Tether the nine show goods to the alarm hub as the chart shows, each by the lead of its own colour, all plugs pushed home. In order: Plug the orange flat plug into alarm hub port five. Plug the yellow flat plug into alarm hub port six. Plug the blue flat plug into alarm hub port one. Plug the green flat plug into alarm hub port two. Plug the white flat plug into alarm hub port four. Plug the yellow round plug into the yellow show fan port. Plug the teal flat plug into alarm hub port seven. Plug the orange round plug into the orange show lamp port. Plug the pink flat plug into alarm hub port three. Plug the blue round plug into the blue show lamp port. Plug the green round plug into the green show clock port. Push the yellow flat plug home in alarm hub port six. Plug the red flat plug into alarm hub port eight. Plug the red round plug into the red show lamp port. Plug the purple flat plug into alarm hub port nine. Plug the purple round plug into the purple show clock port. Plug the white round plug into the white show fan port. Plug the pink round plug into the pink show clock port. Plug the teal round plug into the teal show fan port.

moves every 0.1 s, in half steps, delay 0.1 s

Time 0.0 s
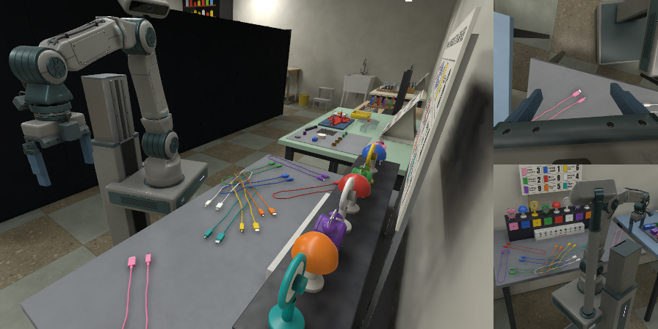C526 R397572384500600499524500597110e413497469

hold
R500496500
R500486500e500486500
R500470500e500468500
R500456500e500456500
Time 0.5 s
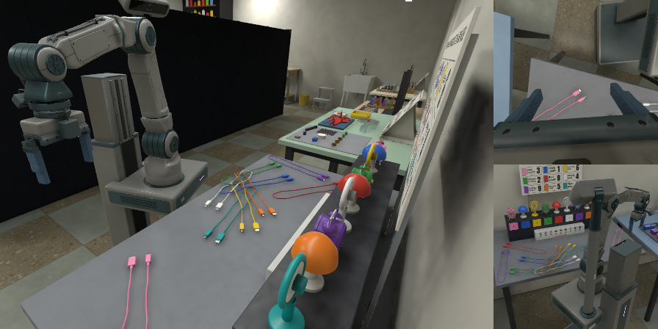C526 R397569384500600499524501597110e413494469

R500448500e501456502
R500448500e501458502
R500454500e500458500
R500456500e500458500
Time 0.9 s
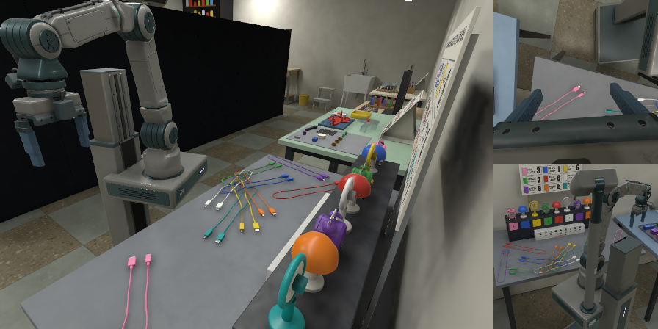C526 R397559384500600499524500597110e413485469

R500460500e500458500
R500458500e500458500
R500460500e500458500
R500460500e500458500
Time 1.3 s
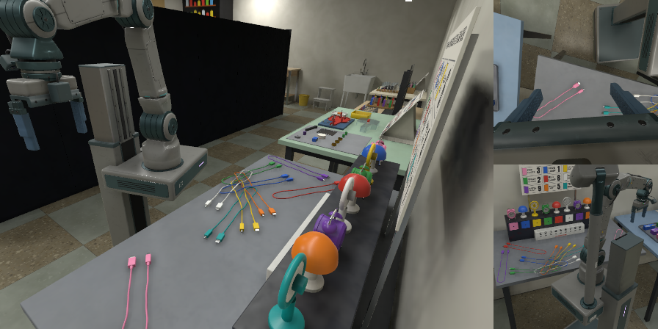C526 R397550384500600499524500597110e413476469

R500460500e500458500
R500458500e500458500
R500466500e499458498
R500478500e499466498
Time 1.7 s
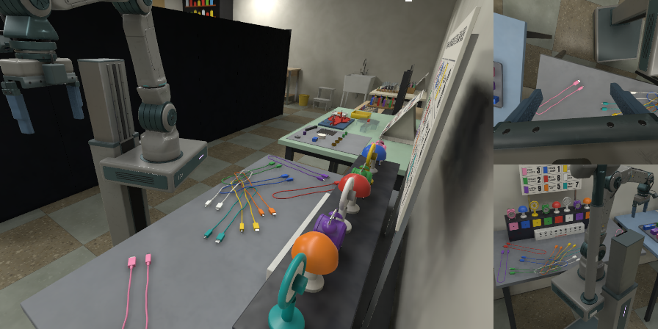C526 R397542384500600499524501597110e413470469

hold
hold
hold
hold
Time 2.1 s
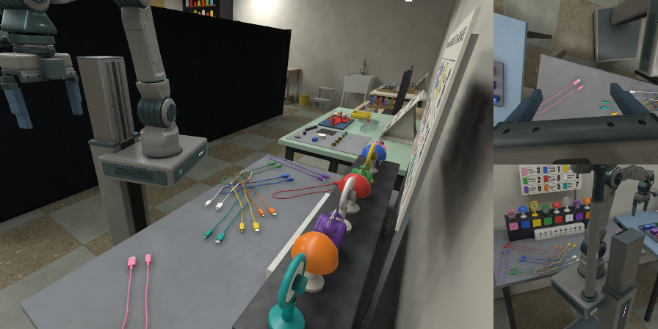C526 R397541384500600499524501597110e413466469

hold
B499500497
B496500484
B492500466
B489500453
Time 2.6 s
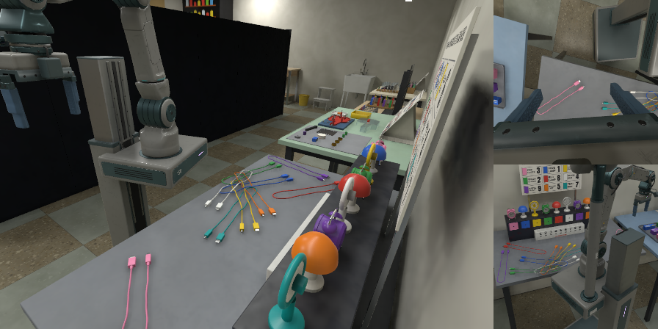C526 R394541385500600499527501596110e412466469

B489501453
B492500466
hold
hold
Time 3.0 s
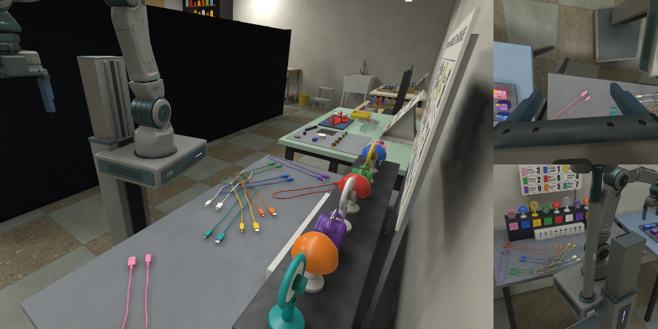C526 R377541388500600499538500593110e405466469

hold
hold
hold
hold
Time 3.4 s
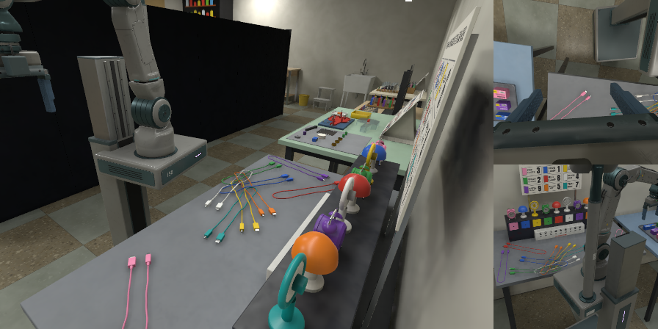C526 R378541388500600499537501593110e405466469

hold
hold
R521510506499504499460
R547520514500508497460
R579532525498510496460
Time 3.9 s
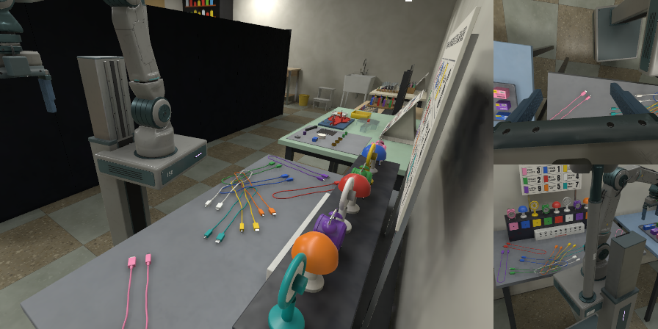C526 R379542388501600499538501592102e406465470

R598544530497514494460
R610550535496518493468
R614550536496518493500
R614552536496518493500
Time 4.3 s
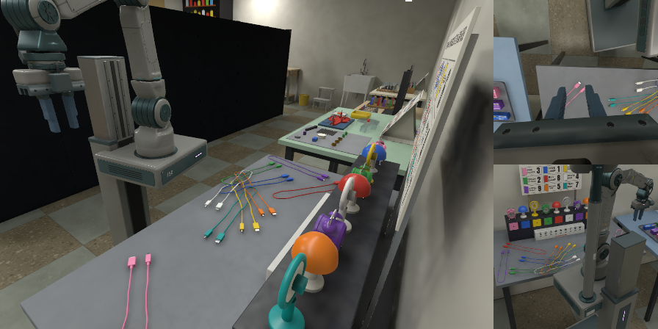C526 R398550394504600497548501588030e410464478

R614552536496518493500
R613550535496518493500
R614550533496516493500
R614552533496516493500
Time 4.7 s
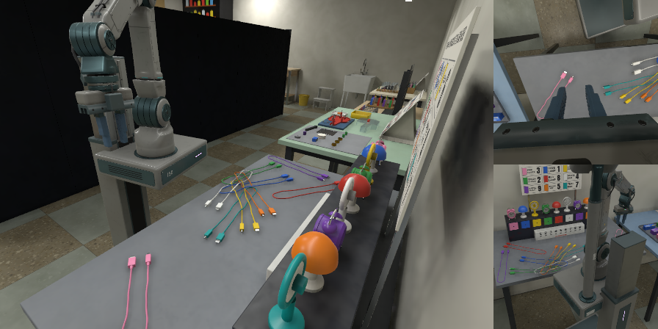C526 R422561402508599493559501581030e414464484

R614552533496518493500
R614552533496518493500
R616552532496518493500
R616552535496518493500
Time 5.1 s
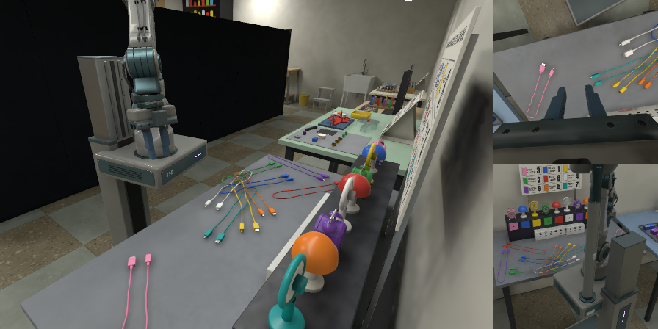C526 R446572409511599489569501573030e415464484

R614552536494518495500
R613552535494518495500
R614550533494518495500
R614552533494518495500e550520426
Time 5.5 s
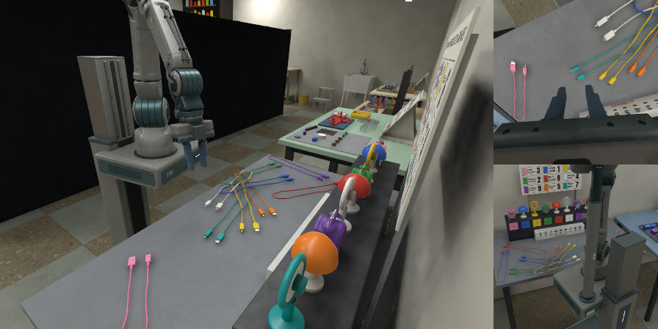C526 R469583417512598483578501563030e419465473

R616552535494516495500
R614552533493518493500
R614552533491518495500
R613552535493518496500
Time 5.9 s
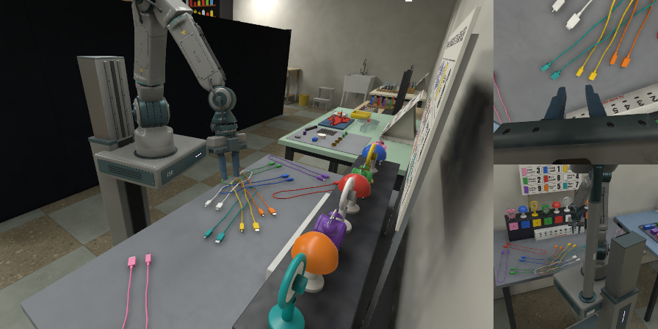C526 R493594425513597478585500553030e433470461

R611552533493518496500
R608554531493520496500
R601554530493518496500e604556510
R577550520493514496500e581550510
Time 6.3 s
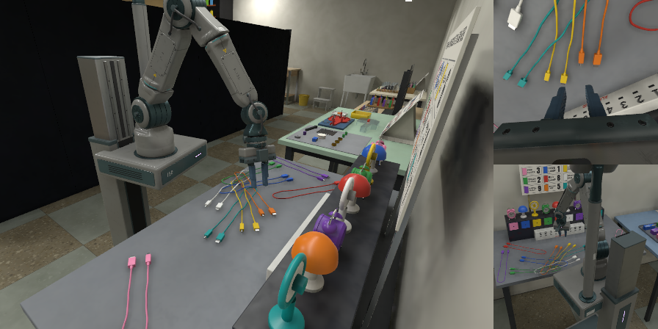C526 R519607433512595471592500540030e462482460

R547542511494508497500
R520524502
R506508500
hold
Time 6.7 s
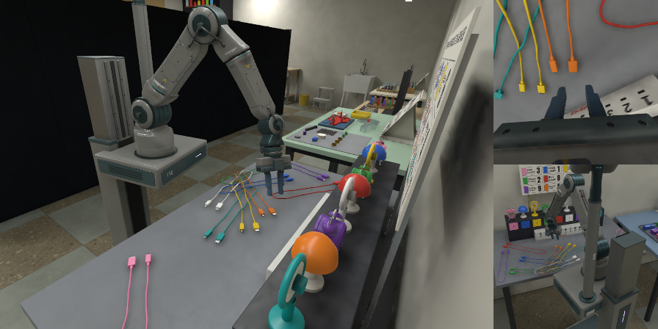C526 R528614436512594468594500535030e470488462

hold
hold
hold
R497524500500502500500
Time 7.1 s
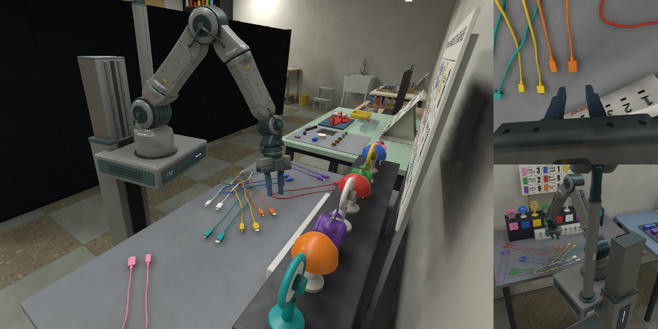C526 R527614436512594468594500535030e470488462

R494550503500504500500
R493570504500504500500
R493572504500504500500
R494558503
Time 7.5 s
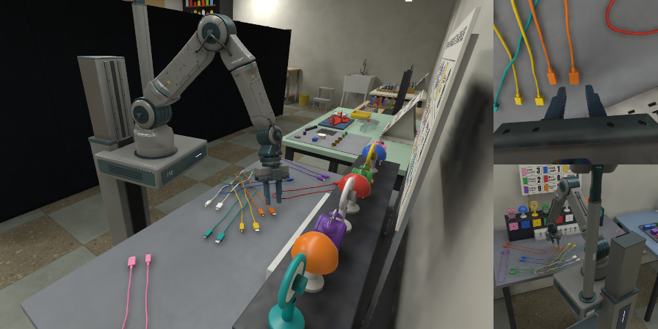C526 R526625436511594468594500533030e476492464

R500536500
R500514500
hold
hold
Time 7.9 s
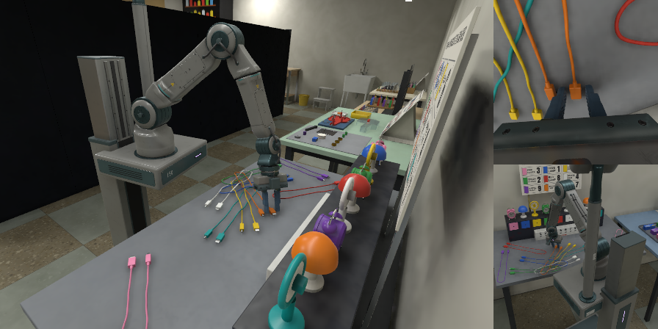C526 R526631437511594468595500532030e482498466

R500500500500500500469
hold
hold
hold
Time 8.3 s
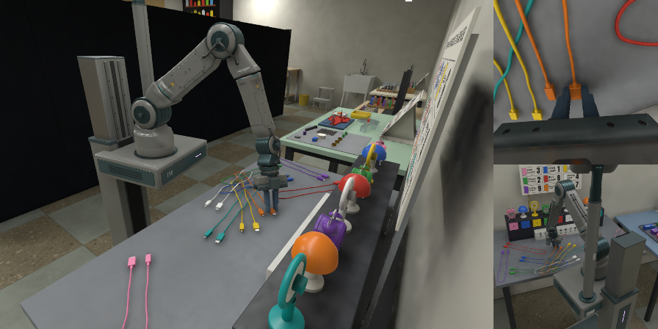C526 R526631437511594468595500532017e482498466

hold
hold
R500480497500496500500
R500456494500490500500
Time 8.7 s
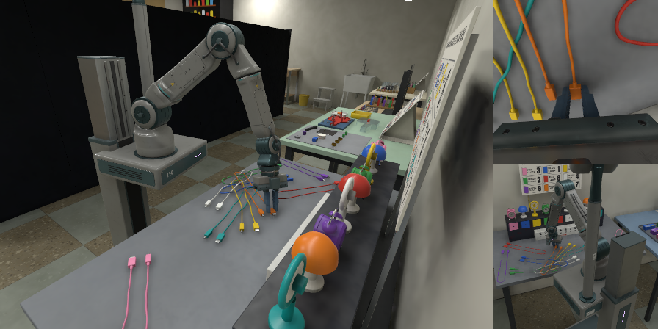C526 R526631437511594468595500532017e482498466

R498432476500476500500e441454461
R497426451500460500500
R498448418501446501500
R498482400501438501500
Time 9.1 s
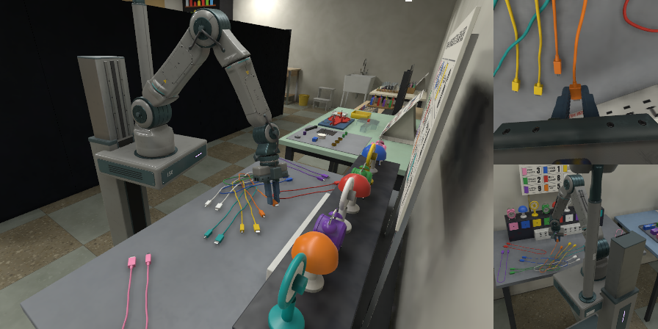C526 R526617427519594472582500557017e468489455

R511514398501442499500
R524530413501452499500
R531536438500468500500
R530532462500482500500
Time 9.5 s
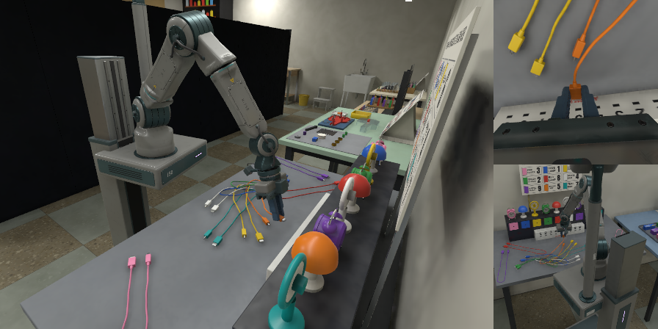C526 R529620410527594480560500580017e461495437

R518518484499492499500
hold
hold
R500500500
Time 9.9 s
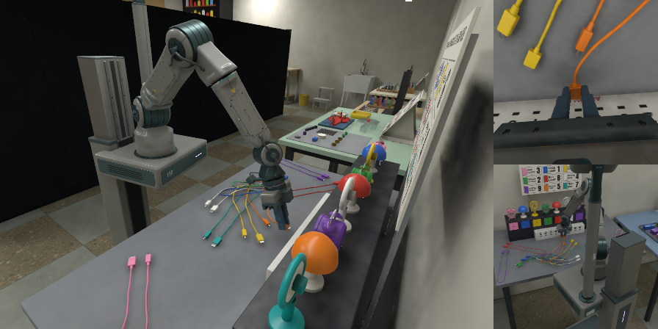C526 R532624407529594481556500583017e462501430

R501502499
R510500493
R521498487
R526498484e498522479
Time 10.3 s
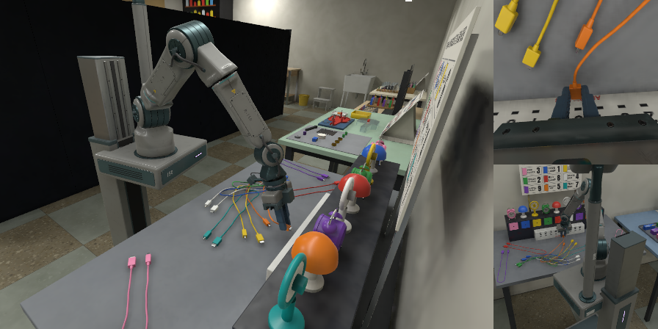C526 R535624406529594481556500583017e462502429

R525500482
R519498485
R517500488
R519500488
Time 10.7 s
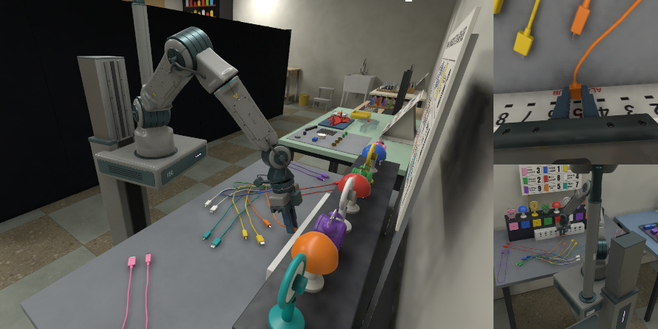C526 R539624403529594481556500583017e462506426

R521500487
R518500487
hold
R503500497
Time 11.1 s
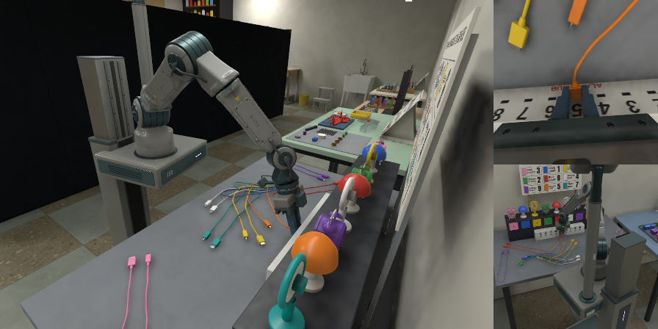C526 R541624402528594482556500583017e463508425

R496500502
R494500503
hold
hold
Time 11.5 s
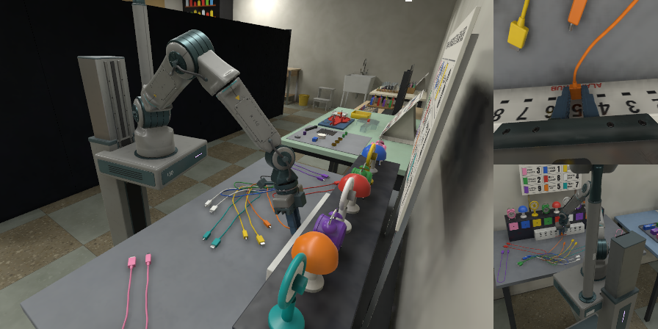C526 R541624402529594481556500583017e463507426

R496500502501502501514
hold
R497500503500500500500
R499500501
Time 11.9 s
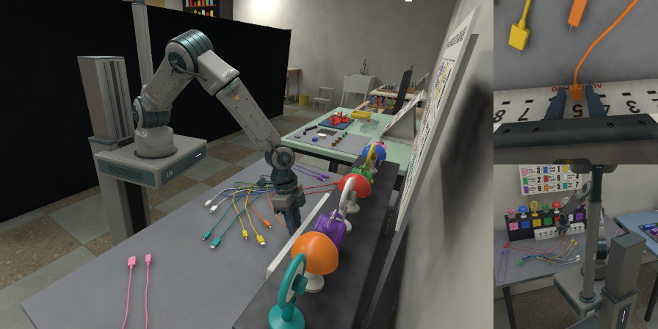C526 R540624402529594481556500583031e463507426

R494490503500502500500
R485474508500508500500
R462458508500522500500
R432450505500542500500
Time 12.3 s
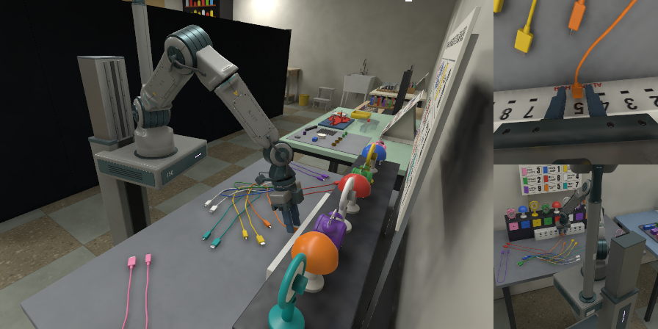C526 R537619403527594479562500578031e461501429

R412464494500558500500e485438554
R405492484499566501500e499460548
R419518478500560503500e514484535
R444530483501546501500e523502522
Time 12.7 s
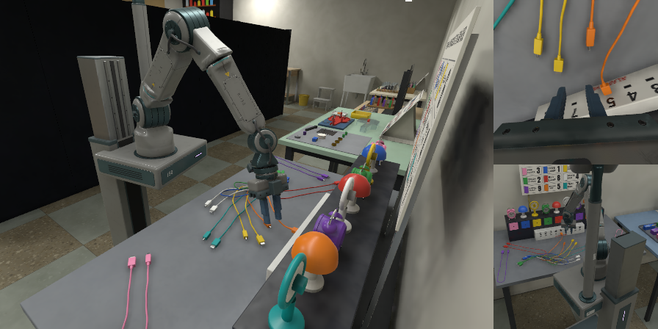C526 R520615401517594470587500549031e459492438

R469526492500528500500e522506509
R486514498e513504504
Re504502501
hold
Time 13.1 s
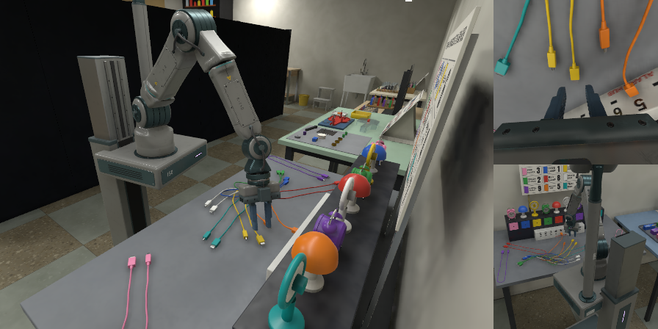C526 R514620399512594468594500534031e463493441

hold
hold
R500516500500502500500
R499534501
R499548501500502500500
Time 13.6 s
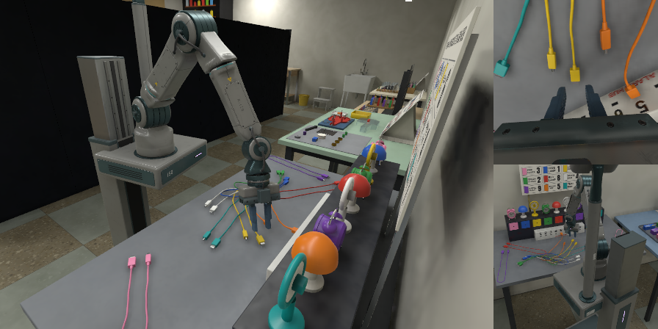C526 R514622399512594468594500533031e463493441

R499548501
R499536501499502501500
R500522500
hold
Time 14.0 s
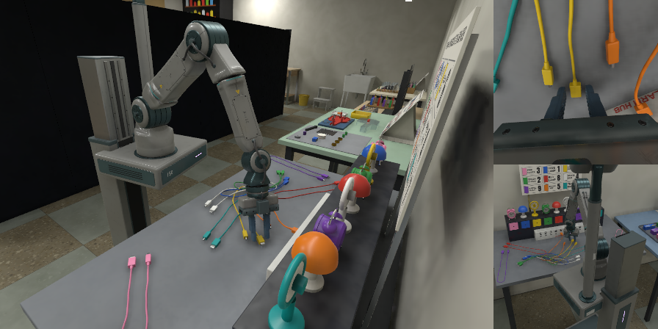C526 R514631400511594467595501532031e472499442

R500504500
R500500500
R500500500500500500469
hold
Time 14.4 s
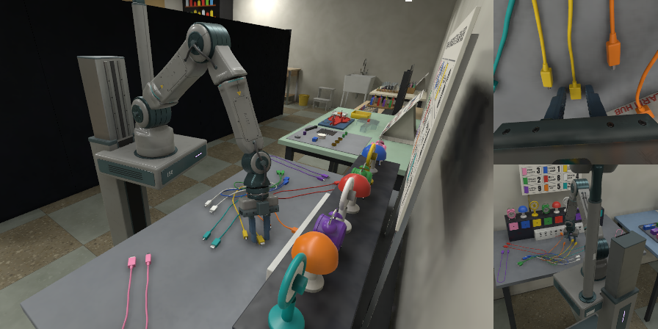C526 R514631399511594467595500532017e472500442

hold
hold
hold
hold
R500476500500492500500
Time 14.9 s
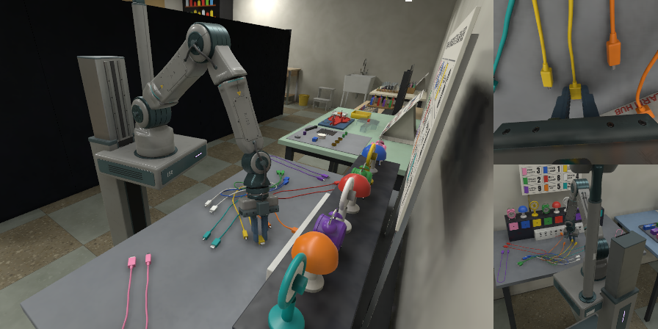C526 R514631399511594467595500532017e472500442

R504452501500480500500
R514428502501460499500
R530428503501444499500
R551464496500434500500e434506435
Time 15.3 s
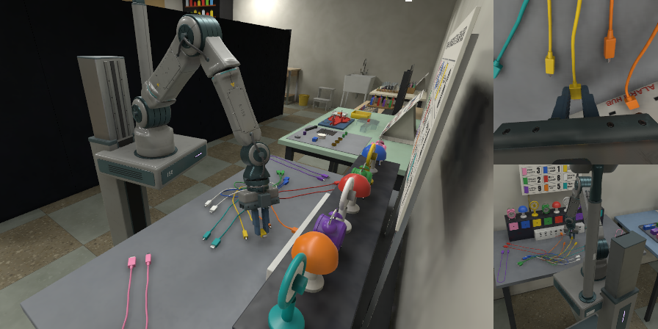C526 R516623400516594469589500546017e464494440

R565510487500434500500e465546418
R562538478501450499500
R547536479501468499500
R525522488
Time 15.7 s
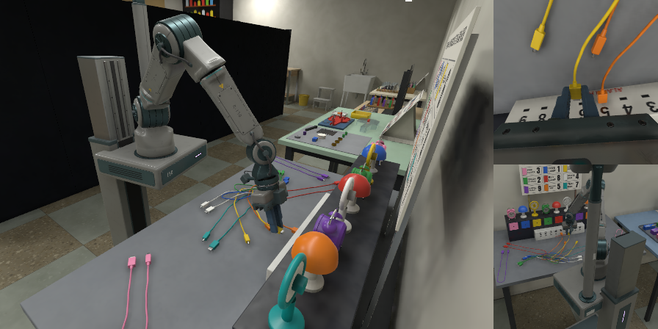C526 R528622397528594480559500580017e455503423

hold
hold
hold
hold
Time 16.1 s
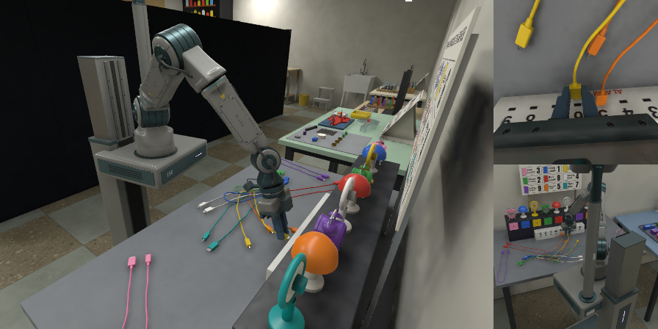C526 R530624396529594481556500583017e456504422

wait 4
R508500494500498500500
R517500491499496499500
R518502490
R517500491
